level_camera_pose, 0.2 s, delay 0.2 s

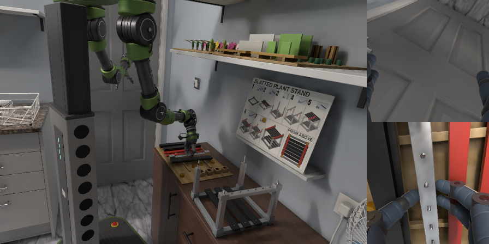R 92 635 1285, 0 100 0, -41 0 91, 20, tips 0 -19 146, 12 18 147, -12 18 147. L -470 361 1947, 1 88 48, -74 33 -59, 126, tips 0 75 145, 12 -74 147, -12 -74 147. Base. Camera 1471, 3 32 95, 100 -8 0
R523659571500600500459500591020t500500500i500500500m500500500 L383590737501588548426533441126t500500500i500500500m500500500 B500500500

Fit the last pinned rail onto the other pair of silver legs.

R523659571500600500459500591002t500515494i500488495m500488495
